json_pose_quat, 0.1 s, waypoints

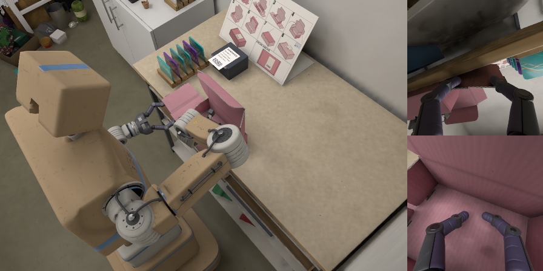R 449 -20 868, 62 22 -75, 34 -94 0, 24, tips 0 -20 146, 0 21 146. L 354 183 864, 99 -15 -3, 15 92 35, 55, tips 0 36 146, 0 -35 146. Base. Camera 60 -624 1968, 25 48 -84, 79 -60 -11
{"right": {"position": [0.449, -0.020, 0.868], "rotation": [0.060, -0.922, -0.161, -0.346], "gripper": 0.024, "thumb": [0.000, -0.020, 0.146], "index": [0.000, 0.021, 0.146]}, "left": {"position": [0.354, 0.183, 0.864], "rotation": [0.692, 0.181, 0.695, 0.074], "gripper": 0.055, "thumb": [0.000, 0.036, 0.146], "index": [0.000, -0.035, 0.146]}, "base": [0.000, 0.000, 0.000]}

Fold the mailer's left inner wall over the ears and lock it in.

{"right": {"position": [0.448, -0.021, 0.855], "rotation": [0.060, -0.926, -0.160, -0.336], "gripper": 0.051, "thumb": [0.000, -0.033, 0.149], "index": [0.000, 0.036, 0.150]}, "left": {"position": [0.357, 0.180, 0.875], "rotation": [0.708, 0.231, 0.655, 0.128], "index": [0.000, -0.036, 0.147]}}
